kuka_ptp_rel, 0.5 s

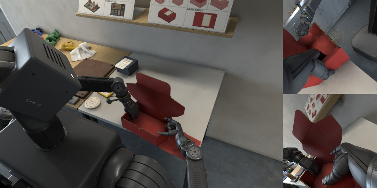R joints -5 32 -17 102 115 -32 -1, 450 -100 88, 0 100 -8, 100 0 0, 48, tips 2 -1 103, 10 81 106, 5 37 63, -8 34 56, -18 33 50. L joints 69 37 -92 91 92 -58 -50, 471 100 24, 4 21 -98, 15 97 21, 4, tips 13 -31 103, 17 -47 104, 3 -47 104, -11 -47 102, -23 -45 92. Torso joints 715. Base. Camera -62 -314 817, 62 38 -69, 46 -89 -8

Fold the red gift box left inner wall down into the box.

R: PTP_REL {A1 -6.65, A2 8.93, A3 7.08, A4 2.95, A5 0.60, A6 -1.19, A7 -3.71}
R: GRIP(53.7)
R: SET_thumb({thumb_x 7.3, thumb_y -1.0, thumb_z 1.2})
R: SET_index({index_x 1.5, index_y 4.2, index_z -1.5})
L: PTP_REL {A1 -0.08, A2 -0.03, A3 -0.05, A4 -0.14, A5 0.02, A6 0.10, A7 -0.13}
L: GRIP(0.3)
SET_torso({t1 0.9})
